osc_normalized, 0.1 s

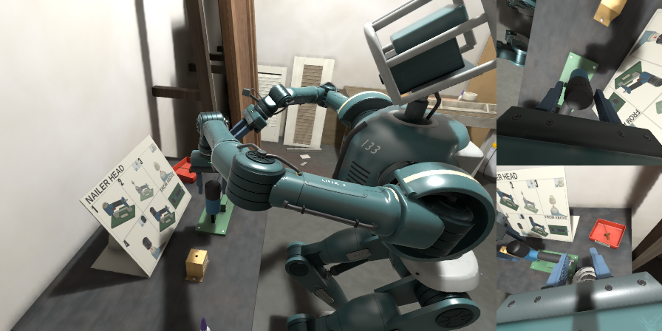R 465 -256 845, 71 24 -67, 33 -94 1, 40. L 490 -36 773, 0 0 -100, 99 16 0, 59. Base. Camera 340 617 1271, 6 -85 -52, -99 -11 5

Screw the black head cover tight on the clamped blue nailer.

[0.000, 0.000, 0.000, 0.000, 0.000, 0.000, 0.27, 0.000, 0.000, 0.000, 0.000, 0.000, 0.008, 0.28, 0.000, 0.000, 0.000]
